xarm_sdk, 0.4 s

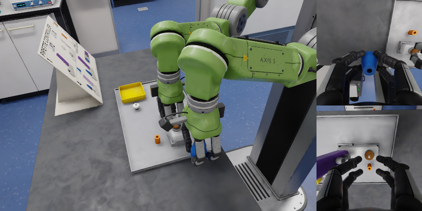R 482 58 97, 0 0 -100, 0 100 0, 32, tips 18 -24 147, 18 24 147, -18 24 147, -18 -24 147. L 466 229 136, 0 0 -100, 0 -100 0, 17, tips 18 16 146, 18 -16 145, -18 -15 145, -18 15 145. Base. Camera 622 532 570, -16 -75 -65, -96 27 -7
right.set_servo_cartesian([482.3, 58.5, 96.5, 180.0, 0.3, -180.0])
right.set_gripper_position(219)
right.move_thumb(18.4, -24.2, 146.5)
right.move_index(18.4, 24.2, 147.0)
right.move_middle(-18.4, 24.4, 146.5)
right.move_ring(-18.4, -24.4, 146.5)
left.set_servo_cartesian([466.1, 229.1, 135.6, -179.9, 0.1, 0.2])
left.set_gripper_position(112)
left.move_thumb(18.4, 16.2, 145.5)
left.move_index(18.4, -16.4, 145.3)
left.move_middle(-18.4, -15.2, 145.2)
left.move_ring(-18.4, 15.3, 145.5)
base.move(0.0, 0.0, 0.0)

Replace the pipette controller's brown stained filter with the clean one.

right.set_servo_cartesian([481.2, 59.1, 71.7, 180.1, 0.1, -180.0])
right.set_gripper_position(207)
right.move_thumb(18.4, -22.8, 146.5)
right.move_index(18.4, 22.3, 147.0)
right.move_middle(-18.4, 23.0, 146.5)
right.move_ring(-18.4, -23.9, 146.8)
left.set_servo_cartesian([466.6, 229.1, 135.4, -179.9, 0.2, 0.2])
left.set_gripper_position(12)
left.move_thumb(17.6, 8.7, 142.4)
left.move_index(19.4, -5.3, 141.2)
left.move_middle(-17.4, -5.9, 142.3)
left.move_ring(-17.4, 5.8, 142.3)
base.move(-0.2, 0.0, 0.0)
